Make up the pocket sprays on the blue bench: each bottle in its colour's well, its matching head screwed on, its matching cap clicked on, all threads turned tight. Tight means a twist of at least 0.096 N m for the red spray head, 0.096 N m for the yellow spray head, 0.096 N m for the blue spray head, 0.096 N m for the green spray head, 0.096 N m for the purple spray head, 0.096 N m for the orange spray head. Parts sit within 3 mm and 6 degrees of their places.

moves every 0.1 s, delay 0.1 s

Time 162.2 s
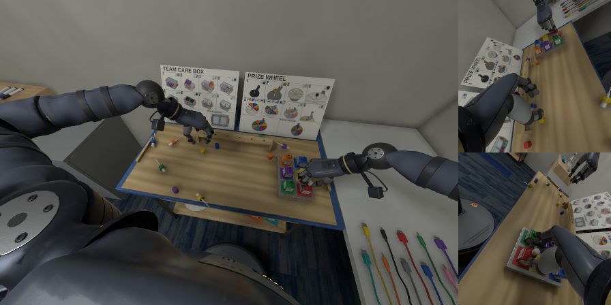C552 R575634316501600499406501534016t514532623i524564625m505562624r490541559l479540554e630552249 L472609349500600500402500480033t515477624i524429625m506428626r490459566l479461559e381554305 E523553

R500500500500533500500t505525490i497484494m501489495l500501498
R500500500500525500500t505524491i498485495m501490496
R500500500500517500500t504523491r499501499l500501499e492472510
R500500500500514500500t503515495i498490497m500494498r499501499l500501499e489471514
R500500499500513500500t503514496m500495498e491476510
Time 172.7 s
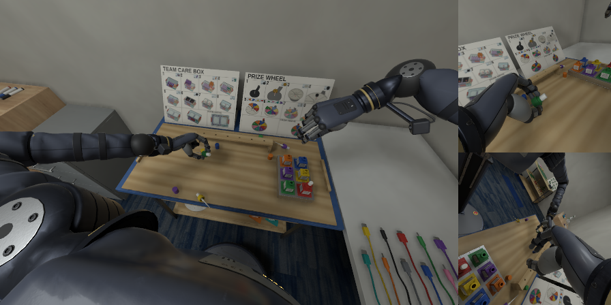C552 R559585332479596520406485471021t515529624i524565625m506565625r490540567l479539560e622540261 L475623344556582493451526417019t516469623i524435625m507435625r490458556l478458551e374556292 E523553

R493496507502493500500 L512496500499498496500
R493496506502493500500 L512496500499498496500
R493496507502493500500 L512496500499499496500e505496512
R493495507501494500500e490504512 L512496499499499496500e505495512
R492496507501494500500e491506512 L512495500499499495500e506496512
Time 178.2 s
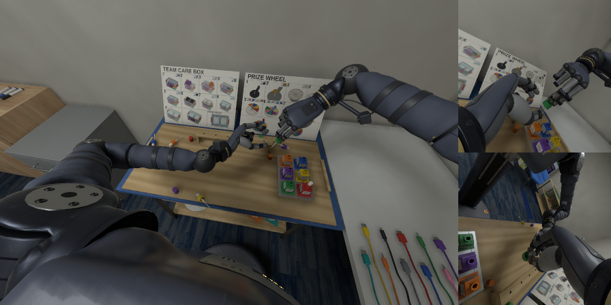C552 R546596342474594520418489444004t514536624i524555626m506555625r490542556l478542551e608550279 L528600343596527501492532406033t515477624i524429625m507429625r491460563l479461556e403590317 E523553

R514513475496487491500 L463504505512517523500r500500502l500501502
R517515470495484489500 L465503505512518523500l501501503
R514513474496487491500e502493497 L472502504510514518500r499500502
R509509482497491493500 L481501503507509512500
R507507486497493494500 L486502501505507509500r500500501
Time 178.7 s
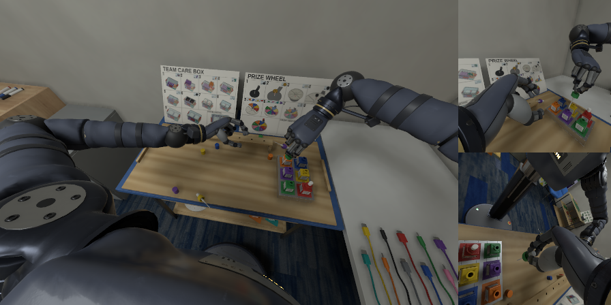C552 R554602330486599509431496428004t514536624i524555626m506555625r490542556l478542551e610548277 L510602345578561486454540421033t515477624i524429625m507429625r490460566l479461560e387565312 E523553

R506506487497493495500 L487502502505507509500
R507507487497493495500 L487502502505507509500
R507507488498493496500 L488501502505506509500
R505505491498495497500 L488502501505506509500
R504504492498496497500 L489502501505506508500
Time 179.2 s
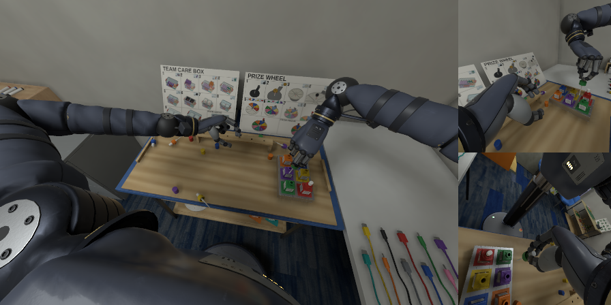C552 R557606323493600503440499420004t514536624i524555626m506555625r490542556l478542551e610547277 L502603346565574484439538431033t515477624i524429625m507429625r490460566l479461560e386552312 E523553

R503505493499497497500 L488501502504506508500
R503505493499497497500 L488501501504506508500e501482499
R504504493499497498500 L488501501504506508500e496493495
R503506494499497498500 L483504501506509513500e494498493
R501508497 L474505503510513519500e493500491
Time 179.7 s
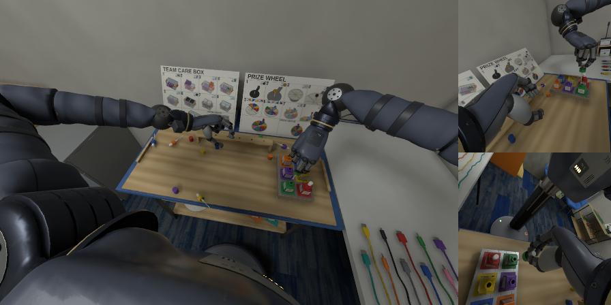C552 R559609319498600501445500416004t514536624i524555626m506555625r490542556l478542551e610548276 L495605346552584483426534441033t515477624i524429625m507429625r490460566l479461560e386543311 E523553

R500507499 L468506504513516523500e492502490
R500504500 L466506503513517523500e493506491
L469506502512516521500e495508494
R500500500 L474504502510513518500e498507497
L481504501507510514500e497506498
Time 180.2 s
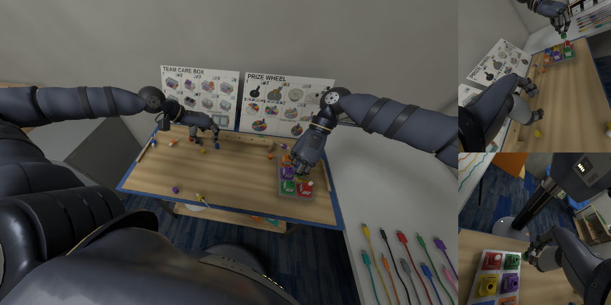C552 R559611319499600500446500416004t514536624i524555626m506555625r490542556l478542551e610549277 L478609348513599494405510470033t515477624i524429625m507429625r490460566l479461560e382546306 E523553

L488502500505507509500
L494501500503504505500
L498500500
hold
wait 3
R501502501498500502500
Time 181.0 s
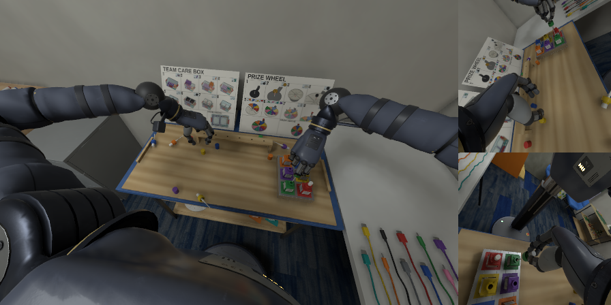C552 R559612318499600500446500416004t514536624i524555626m506555625r490542556l478542551e610549277 L472610348500600500402501479033t515477624i524429625m507429625r490460566l479461560e381547306 E523553

R501506501496500503500
R500512501
R500516500499500501500
R500522500e498508502
R500524500
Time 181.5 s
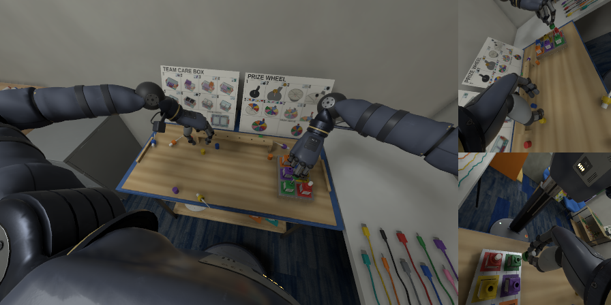C552 R559616319496600497446495416004t514536624i524555626m506555625r490542556l478542551e609553278 L472610348501600500402501479033t515477624i524429625m507429625r490460566l479461560e381547306 E523553

R500522500
R500518499
R501514500
R500510500
R500506500
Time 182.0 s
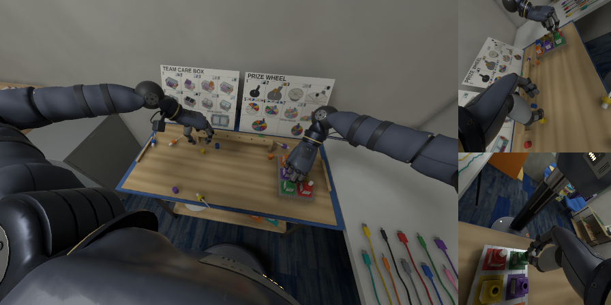C552 R560626319496600496446495416004t514536624i524555626m506555625r490542556l478542551e608557278 L472609348501600500402501479033t515477624i524429625m507429625r490460566l479461560e381547306 E523553

hold
hold
R500502500500513500500t503515495i498491497m500495498r500501500
R501502500500528500500e518500483
R502502499500544500500 L500500499500500501500
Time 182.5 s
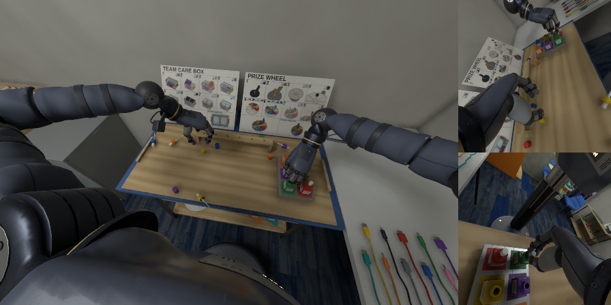C552 R559628319496600497440495420004t514536624i524555626m506555625r490542556l478542551e609558278 L473609348501600500402501479033t515477624i524429625m507429625r490460566l479461560e381547306 E523553

R502502498500555500500e535497460
R502502498500560500500 L501500500
R501502499500559501500e531489454 L500500501
R500502498500550501500 L500500501
R500502498500541501500
